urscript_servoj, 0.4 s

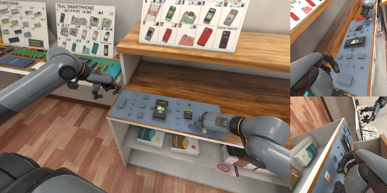R joints 44 78 -65 133 53 -27 -24, 508 -94 24, 54 6 -84, -2 100 5, 8, tips 17 29 108, 25 64 109, 6 44 75, -13 40 66. L joints -22 71 29 136 86 -70 -6, 431 340 108, 0 1 -100, -81 59 1, 25, tips 17 -18 108, 27 -75 109, 6 -44 75, -13 -40 67. Torso joints 532. Base. Camera 125 32 507, 65 27 -71, 39 -92 0
servoj([0.7670, 1.3548, -1.1394, 2.3272, 0.9312, -0.4786, -0.4120]) # right
rq_move(234) # right
set_thumb([0.017, 0.029, 0.108]) # right
set_index([0.025, 0.064, 0.109]) # right
set_middle([0.006, 0.044, 0.075]) # right
set_ring([-0.013, 0.040, 0.066]) # right
servoj([-0.3835, 1.2349, 0.4989, 2.3658, 1.5051, -1.2212, -0.1052]) # left
rq_move(190) # left
set_thumb([0.017, -0.018, 0.108]) # left
set_index([0.027, -0.075, 0.109]) # left
set_middle([0.006, -0.044, 0.075]) # left
set_ring([-0.013, -0.040, 0.067]) # left
set_torso([0.532])
set_base([0.000, 0.000, 0.0000])

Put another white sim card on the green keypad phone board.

servoj([1.0523, 1.2190, -1.1861, 2.0756, 1.7187, -0.8086, -0.6717]) # right
rq_move(243) # right
set_thumb([0.017, 0.031, 0.108]) # right
set_index([0.025, 0.061, 0.109]) # right
set_middle([0.006, 0.045, 0.075]) # right
set_ring([-0.013, 0.040, 0.067]) # right
servoj([-0.3843, 1.2338, 0.5002, 2.3666, 1.5059, -1.2218, -0.1055]) # left
set_index([0.026, -0.075, 0.109]) # left
set_middle([0.006, -0.044, 0.074]) # left
set_ring([-0.013, -0.040, 0.066]) # left
set_base([0.000, 0.000, -0.0003])
